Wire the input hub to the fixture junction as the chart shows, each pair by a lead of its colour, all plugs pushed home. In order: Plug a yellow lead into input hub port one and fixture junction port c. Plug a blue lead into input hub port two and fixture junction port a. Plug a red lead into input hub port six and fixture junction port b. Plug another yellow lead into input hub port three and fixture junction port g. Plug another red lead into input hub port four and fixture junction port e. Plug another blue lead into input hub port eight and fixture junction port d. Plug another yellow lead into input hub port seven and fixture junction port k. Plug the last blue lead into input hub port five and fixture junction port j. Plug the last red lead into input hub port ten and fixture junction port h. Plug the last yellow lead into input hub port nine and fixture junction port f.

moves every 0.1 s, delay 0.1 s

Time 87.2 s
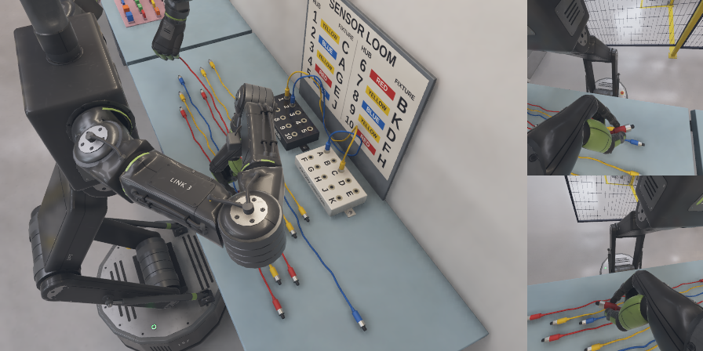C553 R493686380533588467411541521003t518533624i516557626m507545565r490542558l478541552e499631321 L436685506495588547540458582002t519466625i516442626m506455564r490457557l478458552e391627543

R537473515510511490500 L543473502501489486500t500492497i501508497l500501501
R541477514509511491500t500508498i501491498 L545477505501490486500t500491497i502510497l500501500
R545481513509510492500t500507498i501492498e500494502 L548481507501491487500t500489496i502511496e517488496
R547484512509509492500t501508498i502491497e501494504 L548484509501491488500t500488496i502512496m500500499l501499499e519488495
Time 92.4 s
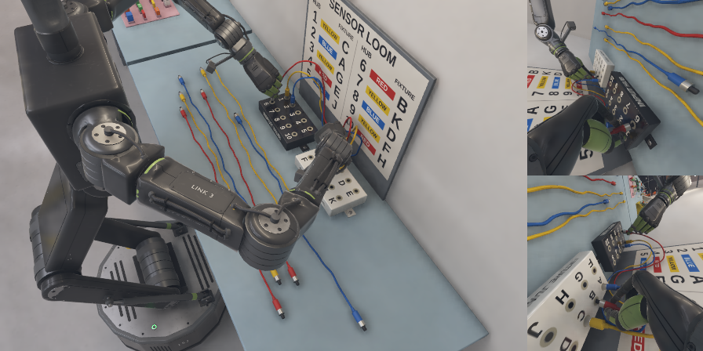C553 R554711428554580527458498591003t519533624i516558626m507545565r490543557l479542552e505654329 L513710488553579531458493590002t519466624i516441626m507456565r490458558l478459552e421645538

R491502495506500488500t500507498i501492497r500500501 L490503496505500488500t501489497i502512496
R490503496505500489500t500509498i501490497r499500500 L490504497505500488500t501487496i502513495m500499498l500499499
R493503498503500493500t500510497i502489496m500500499r500500499l500500499 L494503498503500493500t501486495i502514495r500500499
Rt500512497i502488496 L497502500t501485495i502515495
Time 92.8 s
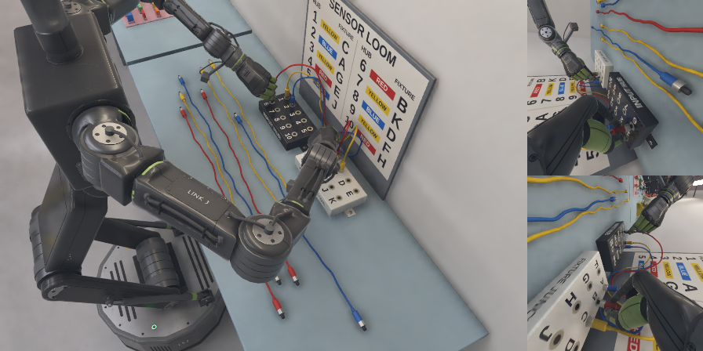C553 R551712427566568533457498590003t518533624i516558626m507545565r490543558l479541552e502655324 L510710486565567536457494590002t519465624i516442626m507455563r490457557l478458551e415655539

Rt501513496i503486495
Rt501515495i502485494m500500499
hold
Rt501514495r499501499
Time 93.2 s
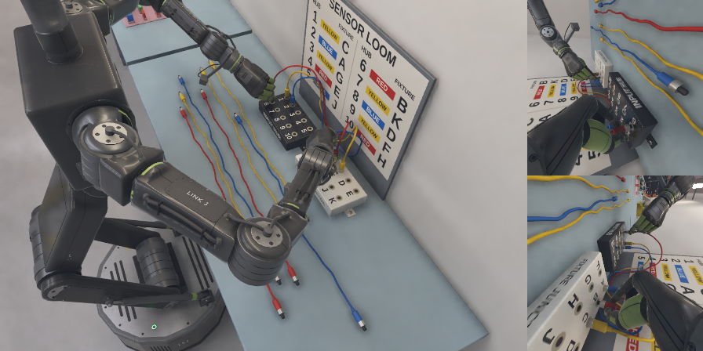C553 R551712427567567533458498591002t518534624i516557626m507545564r490543557l478541551e502655324 L510710487565567536457494590002t519465624i516442626m507455563r490457556l478458551e415655539

R499503500499500501500 L499503501
R499504500498500501500 L499505501500500501500
R500505500 L499505501
R500506499 L499505502
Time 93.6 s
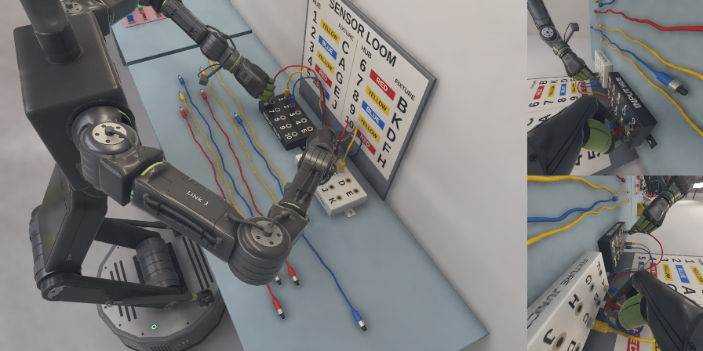C553 R551712427567567532457498590002t518534624i516557626m507545563r489543556l478542551e502655325 L510711487565567536457494590002t519465624i516442626m507455563r490457556l478458551e415655539

L499505502
hold
hold
R499505499t503521492i504477491 L499505501t503478492i504523490
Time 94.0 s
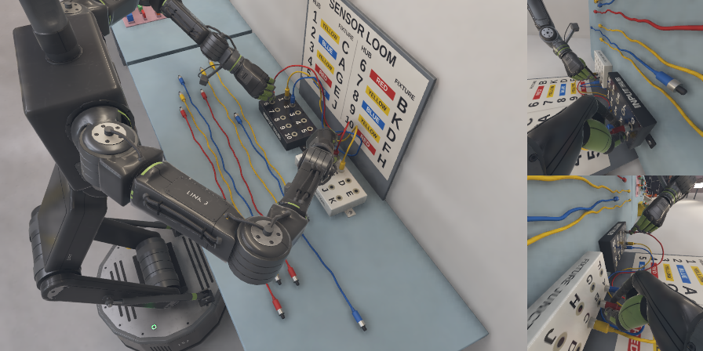C553 R551713427567567533457498590002t518534624i516557626m507545563r489543556l478542551e502655325 L510711487565567536457494590002t519465624i516442626m507455563r490457556l478458551e415655539

R499506499t504529487i506470485 L499506501t504471487i506530485
R500509498 L498509502t504470486
R501512497t504529487i506469484 L497513504501499501500i505531484
R501514497 L497514504
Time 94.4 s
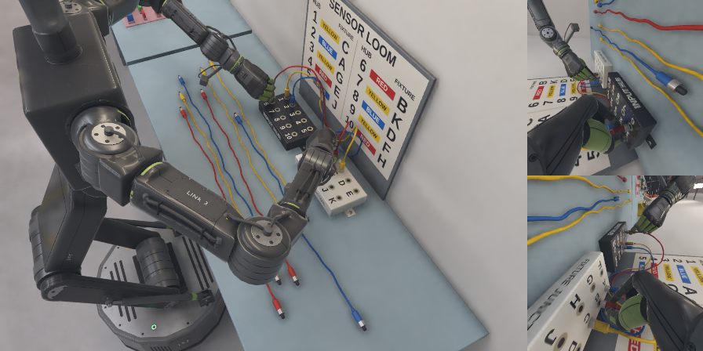C553 R552713427567567533457498590001t518535623i516557626m507545563r489543556l478542551e502656325 L510712487566566536457494590000t519464624i516442626m507455563r490457556l478458551e415656539

R501515496 L499514505
L499513505
R502512497 Lt500471486
R502512497
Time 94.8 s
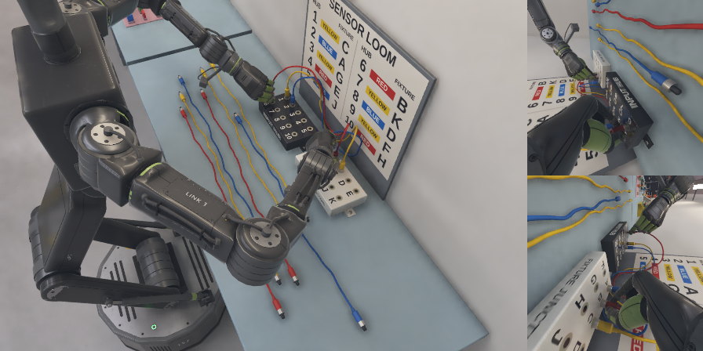C553 R552714427567566533457498590001t518536623i516558626m507545563r489543556l478542551e502656325 L510713487567565536457494590000t519463624i516441626m507455563r490457556l478458551e415657539

Rt501527488
hold
hold
R501508498499500501500 L499507503500500501500
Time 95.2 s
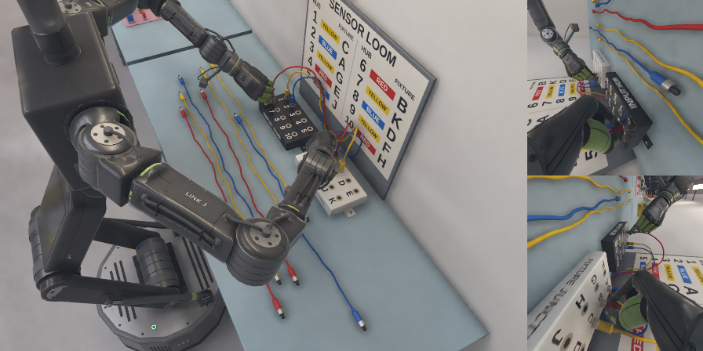C553 R551714427567566534457498590000t517536623i516558626m507545563r489543556l478542551e502656325 L510713487566566536457494590000t517462623i515440626m507455563r490457556l478458551e415657539

R500504499499500500500t501519493i504476490 L499504502t501481492i504524490
R500501499499500500500t500507498i501492498 L499501501500500501500t500493498i501508498
R499499499500500500500t500499500i500501500 L498499500500500500500t499501500i499499500
R499499499t499497500i499503500 L498499500t498503500i496497500
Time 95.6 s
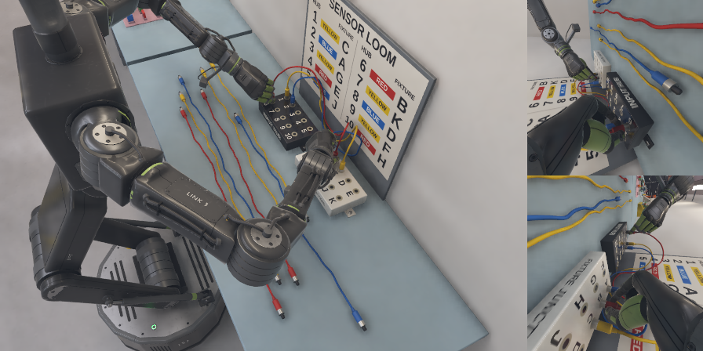C553 R551714427567566534457497590001t517535623i516559627m507545563r489543556l478542551e502656324 L510713487567566535457495590001t518463624i518440627m507455563r490457556l478458551e414657539

R499498499t499495500i499504499 Lt499504499i498495499
R498497499t499491500i499508498m500498503r500498503l500500503 L498497500t499508500i499494499m500502503r500501502l501502502
R497496499t499494500m500498505r500499503l500499503e501496500 L497496499i499496499m500501504r500502506l500501502
R495494498t499498501i500504500m500499507r500498506l501498506e500495498 L495494498i500499500m500501508r500501504l501502506
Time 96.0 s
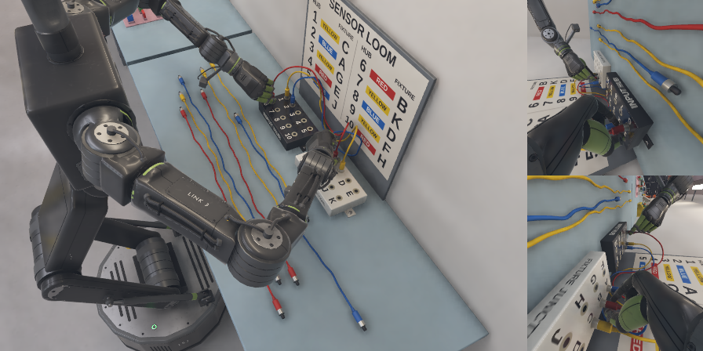C553 R551714426567566534457497590010t516529624i515565625m507544565r490542557l478541552e501655324 L510712487567565536457494590009t516469623i515434626m507456564r490458557l478459552e413657539

R492490497i500500501r500499503e498494495 L492491496t499502501i500501500m500500505r500501503l500501503
R487484495r500500502l500500503 L488484494r500500502
R484481493t499500500i500498500m500500502r500500502l500500502 L485480492500500501500m500500502l501501503e497485503
R484479492496497502500m500500502l500500502 L484479492501503505500r500500502e500476503
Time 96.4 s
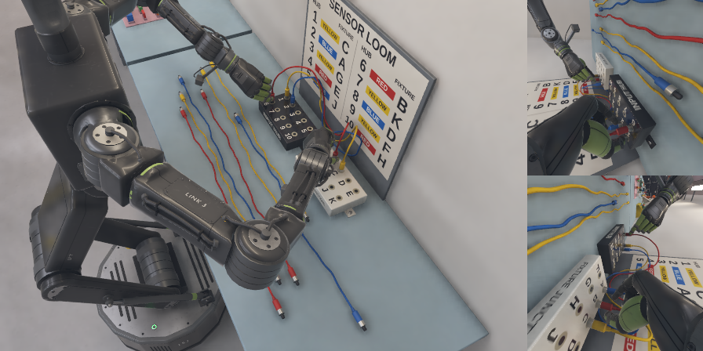C553 R548709425567566534457497590012t516528625i515567626m507543570r490541562l478540557e499652320 L506707485567565535457495590012t515473624i515433626m507456570r490459562l478460556e411653541

R485480493491493504500r500500502l501499502 L486480493503507509500m499500502r500500502e504467502
R488483495488491505500m499500502r500500502e501491499 L489484496504509512500m499500502r500500502l500500502e509461499
R491487496486489506500m499500502e506491507 L491488498504510514500m500500502r500500502
R493490496486489506500e510487513 L492490501504510515500m500500502
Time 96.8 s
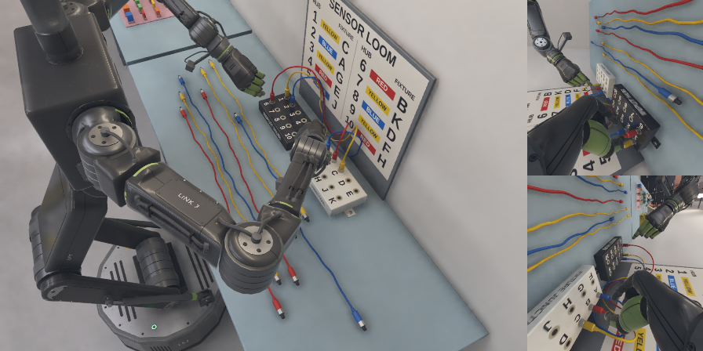C553 R542701421560574531448507585012t515528624i515566626m506543572r490541564l479539559e500647320 L500700482560573532468485594012t515472625i515433626m506457572r490459564l479461559e414638540

R493489496486489506500r500499501e510488513 L492490503504510515500
R492490495486489506500m500501501 L489491506503510515500r500501501
R491490494486489506500r500499501 L487491509503511515500
R491492493485490506500 L486492513504511515500
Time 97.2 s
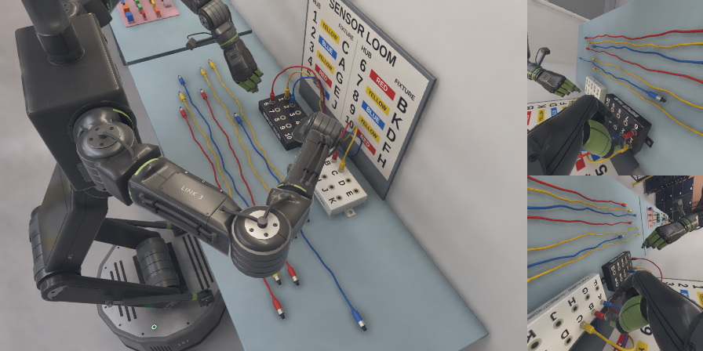C553 R538698419548585524433518572012t515528624i515566626m506543574r490540565l479539559e503643325 L496697484548583528488474596012t515472625i515433626m506457574r490460566l479461560e416629538

R491493492485490506500 L484493516504511515500
R491494491486489506500 L482494520504510515500
R490494489486489506500 L481494523504510515500
R489494488486490506500 L479495526504510515500e500496499
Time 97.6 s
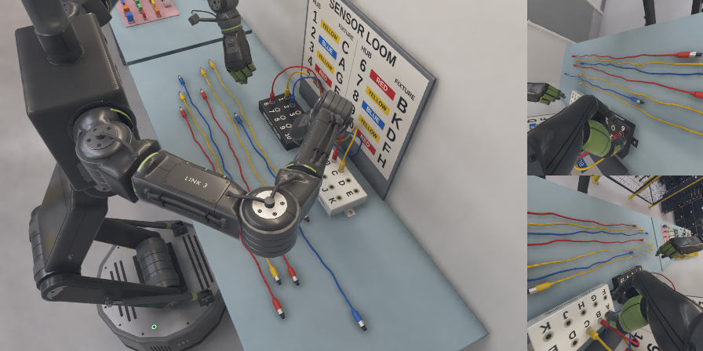C553 R534695415537592512420525555012t515528624i515566626m506544574r490540566l479539559e507639332 L488694492533591527510468594012t515472625i515433626m506457574r490460566l479461560e415628538

R489494488486490506500 L478495529504511515500
R489496488486490505500 L477496531504511515500
R490496487486489505500 L477497532505510516500
R490497487485489506500 L477498532505510516500e502497499
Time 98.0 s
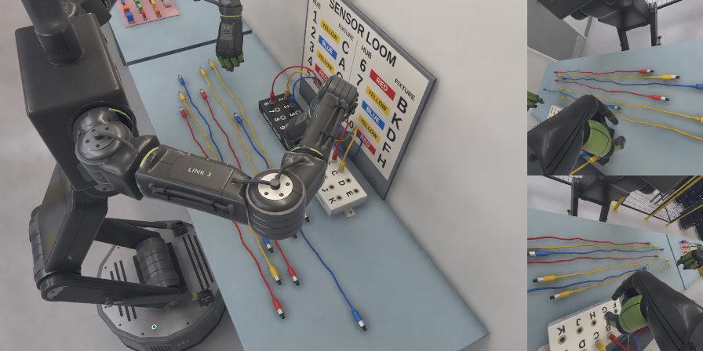C553 R529694409528596497411528535012t515528624i515566626m506544574r490540566l479539559e509636338 L478693505517595528533468589012t515472625i515433626m506457574r490460566l479461560e414627539

R490499488485489506500 L478499531505510515500e504497498
R490500488486489506500 L479500530505510515500e505499498
R491501488486490506500 L481502528505510515500e508500497
R493502490486490505500 L482504526505511515500
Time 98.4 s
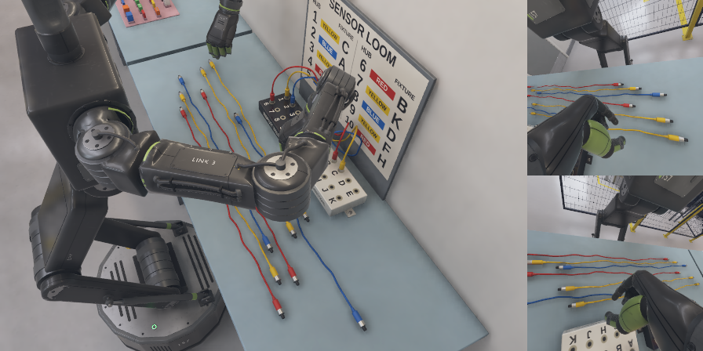C553 R525694403521596480404524513012t515528624i515566626m506544574r490540566l479539559e511635345 L469693518500595532553472580012t515472625i515433626m506457574r490460566l479461560e416626538

R494505491486489505500 L485506524505511515500
R496508492486489506500e505498526 L488508521505510515500
R497511494485489506500e504494530 L491511517505510515500
R499513496486490505500e503493533 L494514514505511515500
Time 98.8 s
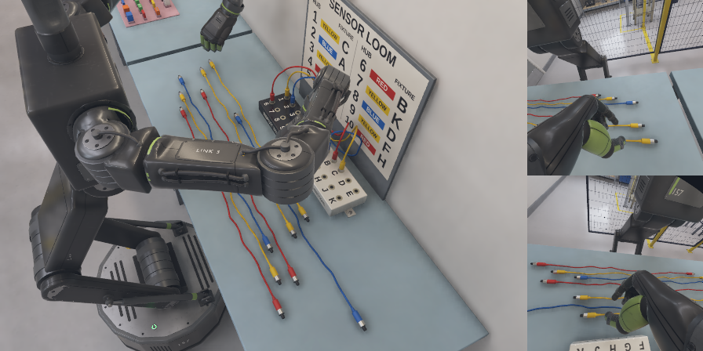C553 R523696398518591463402516493012t515528624i515566626m506544574r490540566l479539559e513634356 L462696529485591540570482569012t515472625i515433626m506457574r490460566l479461560e422628536

R501516496486490505500e502499533 L496516512505511515500
R503518497486489506500e502510535 L498518509504511514500
R503521498486489506500 L500521506504511514500
R504524499487489505500 L502524506505510514500
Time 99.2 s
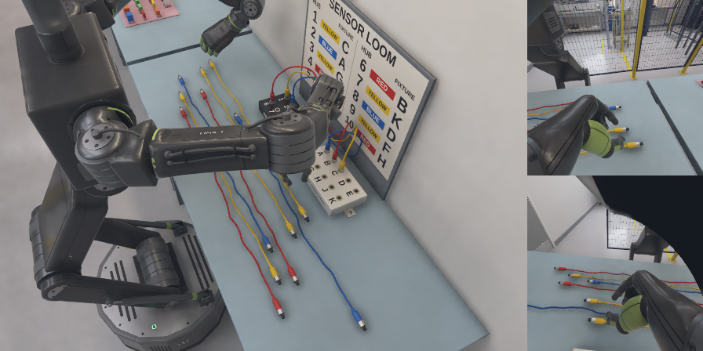C553 R524704397517583447403504474012t515528624i515566626m506544574r490540566l479539559e514637370 L461703534473583549583495555012t515472625i515433626m506457574r490460566l479461560e433634531

R506526499488490505500 L503526505504509513500
R506524499491493503500 L503524504503507509500
R505522498494496501500 L502521504502505505500
R503517498498498500500 L501516503
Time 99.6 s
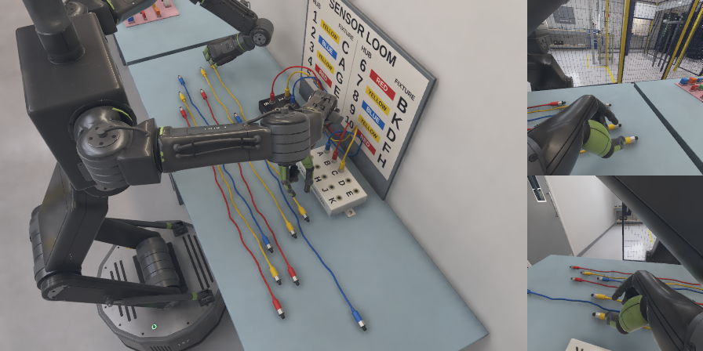C553 R527715396520575437407493463012t515528624i515566626m506544574r490540566l479539559e513647380 L462714537465575557589507545012t515472625i515433626m506457574r490460566l479461560e441644525

R502512498 L501512502e508509493
R501505499500499500500 L500506500500500500500
Re499501506 L500501499
hold
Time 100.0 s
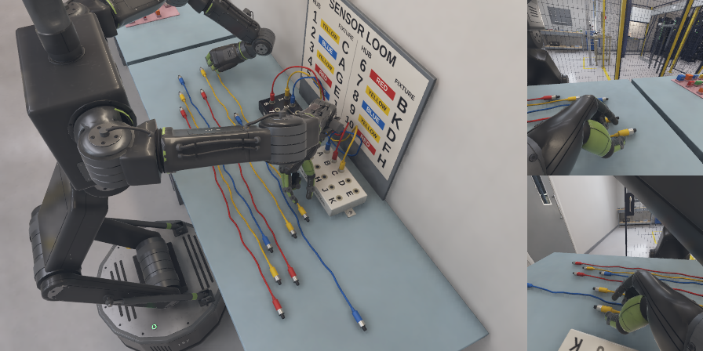C553 R528719396520574436408492461012t515528624i515566626m506544574r490540566l479539559e512650382 L463719538465574557589508544012t515472625i515433626m506457574r490460566l479461560e443647523

hold
R499499499
hold
R499500498
L499498499
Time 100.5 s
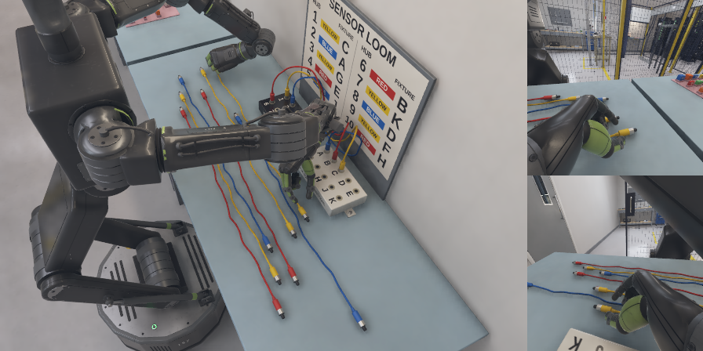C553 R528720396520574436408492461012t515528624i515566626m506544574r490540566l479539559e512650382 L463719538465574557589508544012t515472625i515433626m506457574r490460566l479461560e443646523

hold
hold
hold
R501501495 L495501502
R502504490500499500500 L492504506
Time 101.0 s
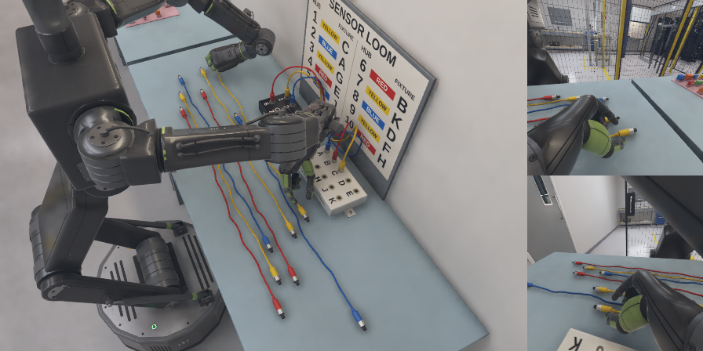C553 R529720395520574436408492461012t515528624i515566626m506544574r490540566l479539559e512650382 L462719539465574557589508544012t515472625i515433626m506457574r490460566l479461560e443646524

R502508490 L491508507
R501510492500498500500 L493510505501500500500
R500511495 L495511503
R500510498 L498510500
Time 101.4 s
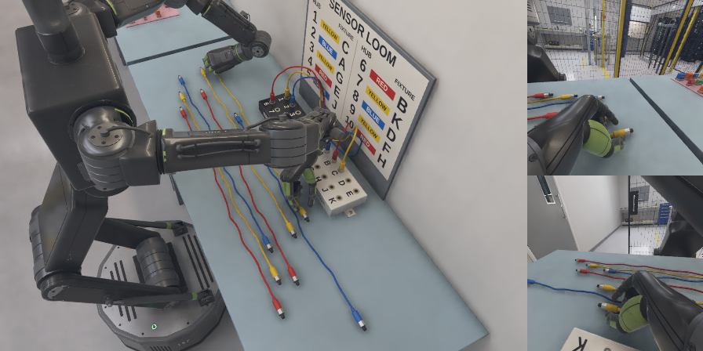C553 R529724392522574437409492459012t515528624i515566626m506544574r490540566l479539559e512652380 L460724542465574558589508544012t515472625i515433626m506457574r490460566l479461560e441649525

R500508499 L499508499
R499506499 L499507499
R498504500
R499503500500500500500 Lt495502500
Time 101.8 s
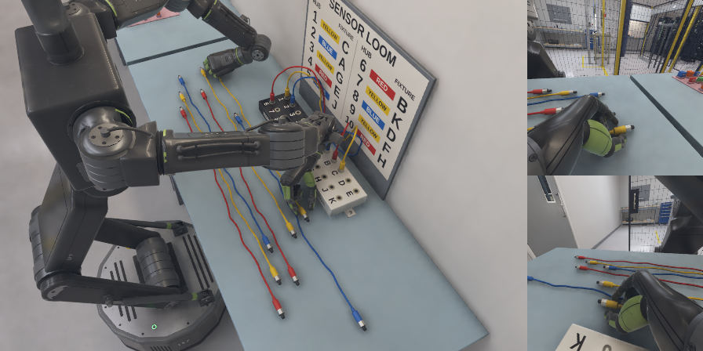C553 R530727392522574437409492459011t518528624i515566626m506544574r490540566l479539559e512654381 L460725541465574558590507544010t519471624i515434626m506457574r490460566l479461560e442651524

Lt494502500
R499502499t495499501 Lt493503500
Rt494498501 Lt492503501i500501500
L498503500t491503501
Rt495503500i500494500 L498502500t493499501i500506500
Rt496504500 Lt495497500
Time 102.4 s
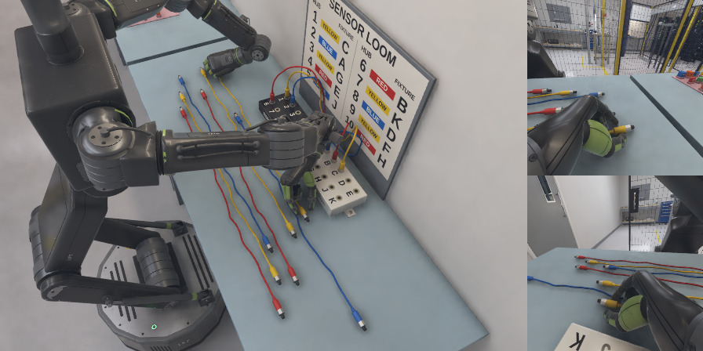C553 R530727392522574437409493459010t518529625i515566626m506544574r490540566l479539559e512654382 L460725541465573558590507544010t519470624i515434626m506457574r490460566l479461560e442651524

Rt496505500i500494500 Lt496496500i500507500
Rt497505500i501494500 L497503500t497495500i501507500
Rt496505500i501494500 Lt496496500i501507500
Ri501497500 Lt496499499i501503499
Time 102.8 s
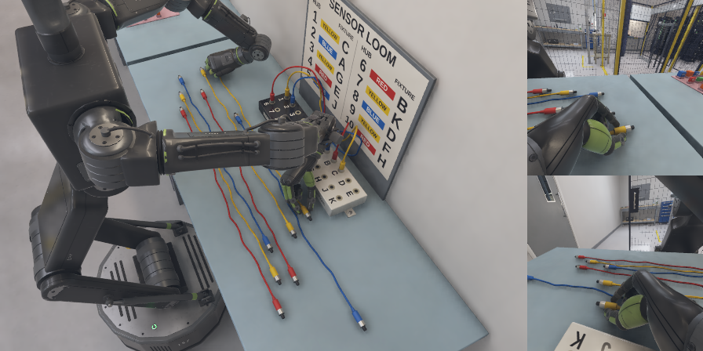C553 R530727392523574436409493459004t519533625i516559626m506544574r490540566l479539559e512654382 L460725541465574558590507544003t519468625i516441626m506457574r490460566l479461560e442651524

Rt496507498i501494498m500500499 Lt496494498i501507497r500500499l500500499
Rt497512495i502489495m500500497r500500497l500500498 Lt497488496i502511495m500500497r500500497l501500497
Rt497516494i502485494l501500497 Lt497485495i502514494
Rm500500497 Li502513495m500500497r500500497l501499497
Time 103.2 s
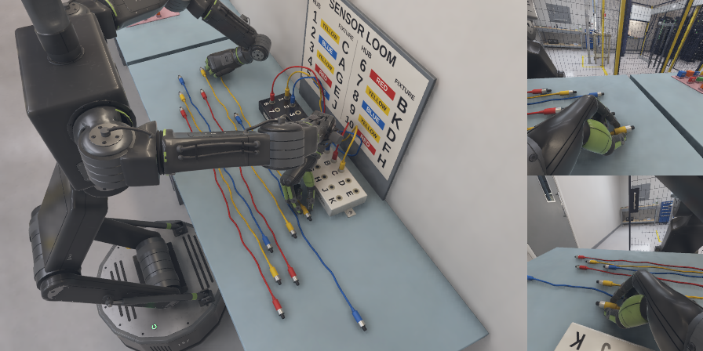C553 R530727392522574436409493459002t519534625i516557625m506544573r490540564l479539558e512654381 L460725542466574558590507544002t519467624i516444625m506457573r490460564l479461558e442651524

Rm500500497r500500497l501501497 Lm500500497r500500497l501499497
Rm500500497 Lm500500497
Rm500500497r500500497l500500498 Lm500500497r500500497l500500498
R498500499m500500497r500501497l500500498 L498501499m500500497r500500497l500500498
R498495500 L499495498500500500500
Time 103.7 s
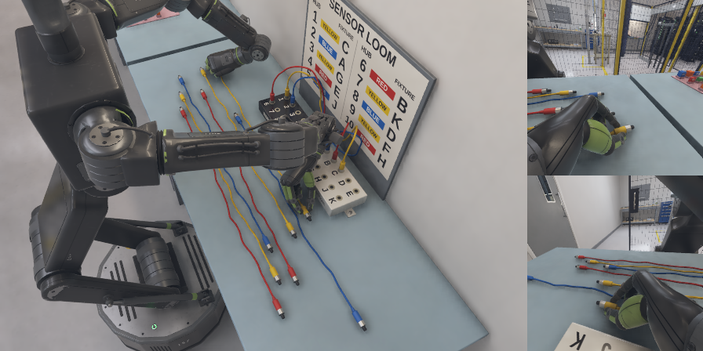C553 R530727392522574436409492459002t519534625i516557625m506544568r490540560l479540555e512654381 L460725542465574558590507544002t520467624i516444625m506456568r490460560l479460554e442651524

R498488501501501499500m500500497r500501497l500501498e501489499 L500488496500499499500m500500497r500499497l500499498
R498481502504505496500t499514496i502488496m500500497l500501498 L501481495501496495500t499488496i502511496m500500497
R497479503507508494500t500509498i501492498r500501498 L501478495501493490500t500492498i501507498
R497480502510510492500t500508498i501494498m500500498l500501499 L501479495500491487500t500494498i501505498m500499498r500498499l500499499
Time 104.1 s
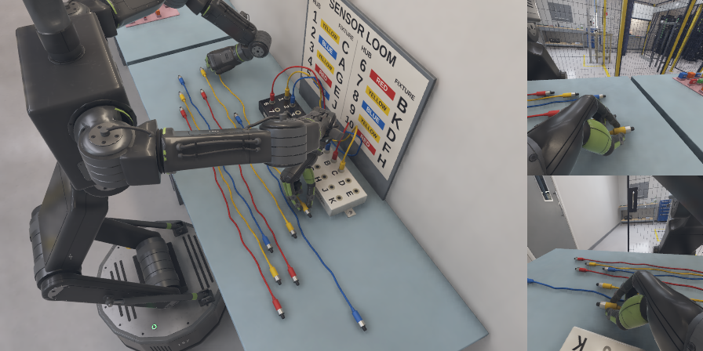C553 R529722393522576438407497463002t517534625i516558626m506544565r490541557l478541552e513648377 L461720540467575558588502547002t517467624i516443625m506456565r490459557l479460552e439645527

R498480501511511491500t500507498i501493498r500502500l500501500 L502480494500489486500m500499500r499498500l500499500e484480511
R498478501511512491500m500500501 L502478492501489486500i501506498e484478510
R498477502511512491500m500500501r500501501 L504476490501489486500
R498474502511511491500 L505473488500489486500
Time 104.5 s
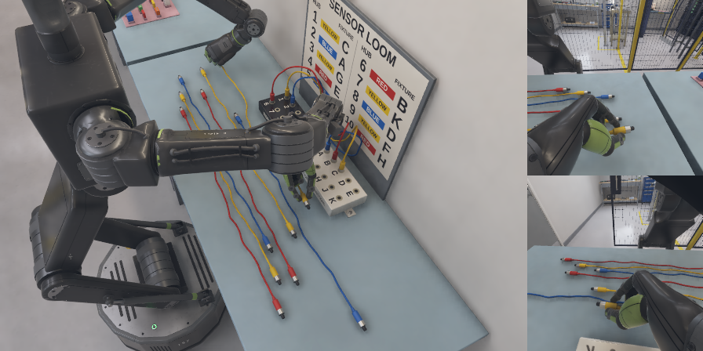C553 R529713395523582447403515480002t517534625i516559626m506544564r490543557l478542552e514639365 L462712537475581554578484560003t517467624i516442625m506455564r490458557l478459552e430636533

R498470503511511491500e497478475 L506470487500489486500
R498467503511512491500e495477475 L507468485501489486500
R498467502511512491500e494480475 L509467483501489486500t501494499m500500501r500500501l501500501
R499466502511511491500e493482475 L510465482500489486500
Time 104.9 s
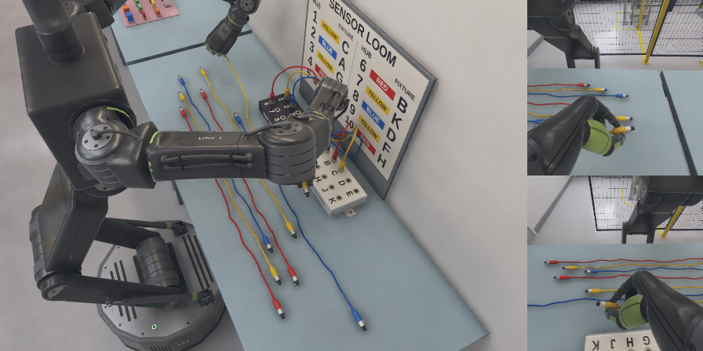C553 R528700396527586457405530501002t517534625i516559626m506544565r490543558l478542552e512629353 L466699531485585551562468572003t517467624i516442625m506455564r490458557l478459552e422628536

R501466502511511491500t501507498l501499501e492484476 L511465482500489486500
R504467501511512491500e491486477 L513467482501489486500
R507469500511511491500e491489478 L516469483501489486500
R513471499511511491500e491491480 L520471485500490485500
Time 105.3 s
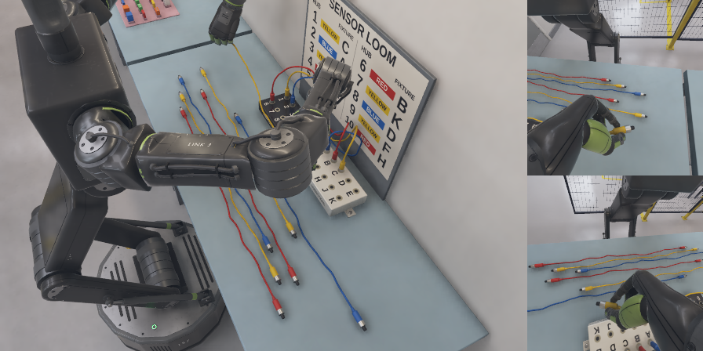C553 R530686398532588466412541523002t518534625i516559626m506544565r490543558l479541553e508623343 L472684523495586550541456580003t518467624i516442625m506455565r490458558l479458553e417621536

R518475497511511491500 L524475486500490485500
R525478494511512491500 L529478487501489486500
R530480492511512491500 L532480488501489486500e510489492
R534482491511511491500 L536482488501490485500e512490491
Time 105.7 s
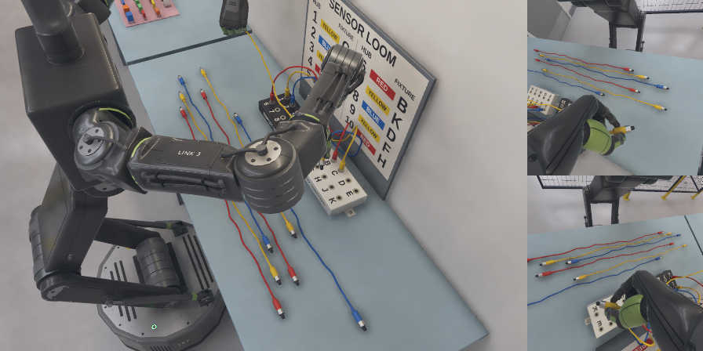C553 R540675396539588475424547545002t518534625i516559626m506544565r490543558l479541553e505621335 L484674517505586551517449584003t518467624i516442625m506455565r490458558l479458553e419616534

R534483492511511490500 L537483489501490485500t502492498i501508498r500500499e514491490
R534485493511511490500 L538485488500489485500t502491497i501509497m500500499l500500499
R532486496511511490500t501507498 L537486486500489485500t502490497i501511497m500500498r500499498
R527488504510511491500 L537488481501490486500t501489496i502512496
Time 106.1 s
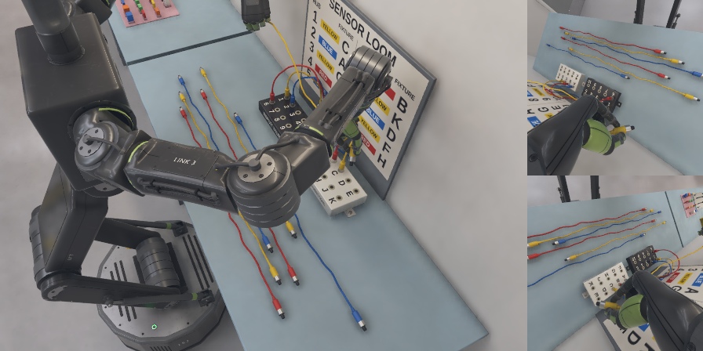C553 R556669394548586482440547565002t518534625i516559626m506544565r490543558l479541553e503622331 L501667512515583553491448585002t519466624i516442626m506455565r490458558l478458552e425613529

R519489513509510492500 L537490475501491487500t501488496i502514495l500500499
R507493525506506494500t501509497i501491497e504495510 L535495468500494491500t501487496m500500499e527494478
R496498536503503496500t501510497i501490497m500500499r500500499l500501499e506493518 L531499462500497495500r500500499e531495473
R487501544t500507498i501492498e508494524 L528503458e533499470
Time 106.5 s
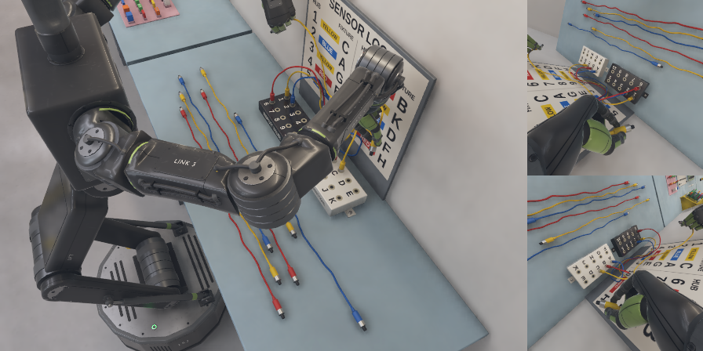C553 R563665402554583485454544577002t518535624i516559626m506544565r490543558l479541553e505620335 L518663500522580556473450582002t520466624i516443626m507455563r490457556l478458551e437610520

R480506545501500499500e508496525 L525507457t500487496e532504470
R475513539504500500500m500500501e505500514 L522513461498500497500t499491498i501510497e525508477
R470521530507500500500i501492497r500500501l500500501 L518520467495500494500t499493498i501508497e517512487
R471525516512501500500t500508498i501491497 L511525478492499490500t500491497i502510497e505515503
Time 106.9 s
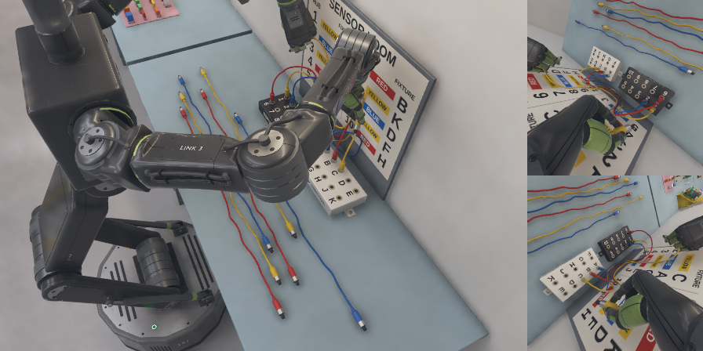C553 R554670419555583488455541579002t519535624i516559626m506544564r490543557l478542552e507620341 L529668482524581554471452583002t519466624i516442626m507455563r490457556l478458551e448613509

R474527505517501501500t501510497i502489496m500500499r499500500l501500500 L504528487489499487500t500489496i502511496e495517516
R478530499519501502500t501511497i502488496r499500498l500500499 L500530494487499486500t500488496i502512496
R482534498519502501500t501510497i502490496 L498534497487499486500t500487496i502514495
R488536498517502501500t500511496i502489496m500501499 L497537499488498487500
